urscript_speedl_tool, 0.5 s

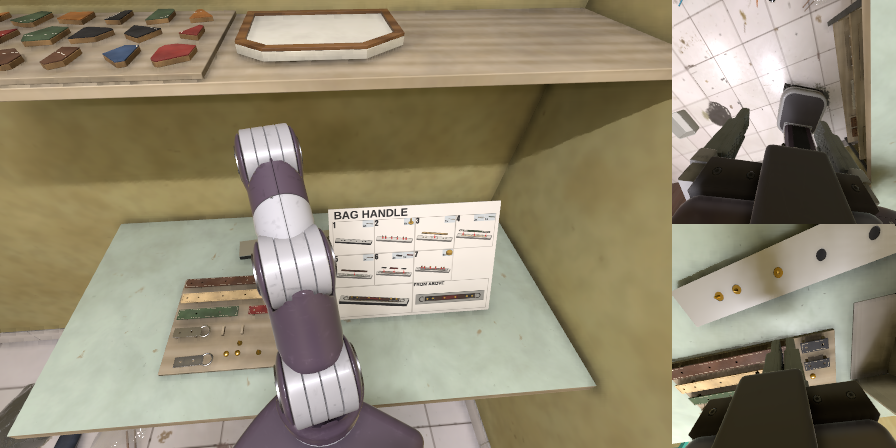R -147 703 544, 0 100 0, 100 0 2, 7. L -491 598 -83, 0 100 0, 44 0 90, 94. Base. Head -64 47. Camera 780, 0 73 69, 100 0 0

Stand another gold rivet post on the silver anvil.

speedl(in_tool([-0.229, 0.032, 0.003, -0.02, 0.01, 0.40]), a=5) # right
rq_move(232) # right
speedl(in_tool([0.000, 0.000, 0.000, 0.00, 0.00, 0.00]), a=5) # left
rq_move(0) # left
set_base([0.000, 0.000, 0.000])
set_head([0.00, 0.00])
